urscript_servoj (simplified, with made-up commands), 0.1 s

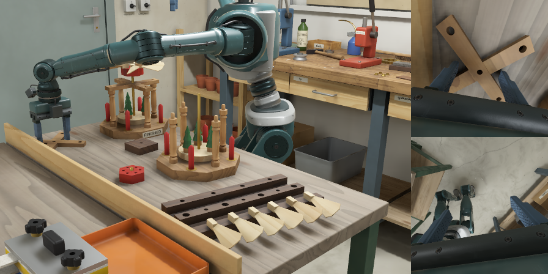R joints 160 66 -119 110 -52 115 -134, 304 -325 360, 0 0 -100, 0 -100 0, 110. L joints 91 36 -114 41 -71 76 -42, 606 399 19, 0 0 -100, -71 -70 0, 76. Torso joints 363. Base. Camera 104 1791 500, 3 -95 -32, -100 -3 1
right: servoj([2.7960, 1.1510, -2.0710, 1.9176, -0.8993, 2.0110, -2.3440])
right: rq_move(0)
left: servoj([1.5903, 0.6233, -1.9846, 0.7176, -1.2470, 1.3211, -0.7390])
left: rq_move(79)
set_torso([0.363])
set_base([0.000, 0.000, 0.0000])

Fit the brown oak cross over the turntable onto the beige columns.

left: servoj([1.5814, 0.6198, -1.9853, 0.7144, -1.2506, 1.3124, -0.7424])
